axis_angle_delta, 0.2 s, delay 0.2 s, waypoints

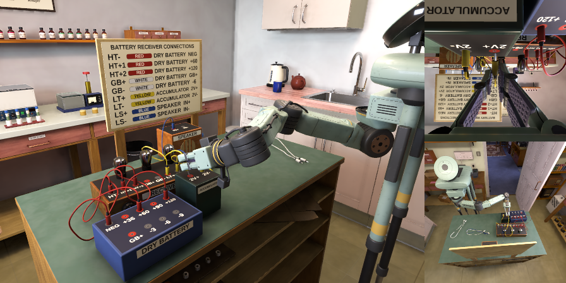R 494 632 160, 90 0 -44, 0 100 0, 10. Base. Camera -72 1071 482, 68 -64 -35, -68 -73 1

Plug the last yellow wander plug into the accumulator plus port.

position: -0.2 0.0 -0.7; rotation: -0.14 0.94 -0.30 0.2; gripper: 0.8
base: 0.0 0.0 0.0
